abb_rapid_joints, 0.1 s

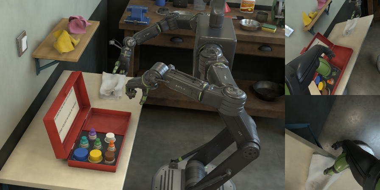R joints 60 55 -83 84 -85 46 -61, 528 -219 827, 25 88 -41, 5 -43 -90, 88, tips 15 -4 125, 24 98 126, 6 98 126, -10 40 66, -21 39 60. L joints 86 104 -78 130 107 -54 -16, 340 336 1054, 8 -6 -100, -78 62 -10, 40, tips 15 -19 124, 24 -74 125, 6 -75 125, -10 -40 66, -22 -39 60. Torso joints 443. Base. Camera 212 1746 1965, 6 -84 -53, -99 -10 5
T_ROB_R: MoveAbsJ [60.0,54.6,-83.5,83.9,-84.6,46.5,-60.7], vmax, fine, tool0;
T_ROB_R: g_MoveTo 87.6;
T_ROB_R: Set_thumb [14.6,-4.3,124.5];
T_ROB_R: Set_index [23.8,98.4,125.7];
T_ROB_R: Set_middle [6.4,98.3,125.6];
T_ROB_R: Set_ring [-9.7,40.0,66.1];
T_ROB_R: Set_little [-21.0,38.9,59.5];
T_ROB_L: MoveAbsJ [85.9,104.4,-78.2,129.5,106.7,-54.1,-16.2], vmax, fine, tool0;
T_ROB_L: g_MoveTo 39.9;
T_ROB_L: Set_thumb [15.2,-19.5,124.2];
T_ROB_L: Set_index [23.5,-74.2,125.4];
T_ROB_L: Set_middle [6.1,-74.5,125.0];
T_ROB_L: Set_ring [-9.8,-40.4,66.5];
T_ROB_L: Set_little [-21.6,-38.8,59.9];
Set_torso [442.5];
Set_base [0.0,0.0,0.0];

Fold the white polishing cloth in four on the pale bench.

T_ROB_R: MoveAbsJ [59.8,54.5,-83.5,83.6,-84.6,46.3,-60.8], vmax, fine, tool0;
T_ROB_R: Set_index [23.8,98.3,125.7];
T_ROB_R: Set_middle [6.3,98.5,125.6];
T_ROB_R: Set_ring [-9.8,39.6,65.7];
T_ROB_R: Set_little [-20.8,38.8,59.5];
T_ROB_L: Set_thumb [15.3,-19.3,124.2];
T_ROB_L: Set_index [23.3,-73.6,125.4];
T_ROB_L: Set_middle [5.8,-73.8,125.0];
T_ROB_L: Set_ring [-9.8,-40.4,66.6];
T_ROB_L: Set_little [-21.4,-38.8,60.0];
Set_base [0.1,0.2,0.0];
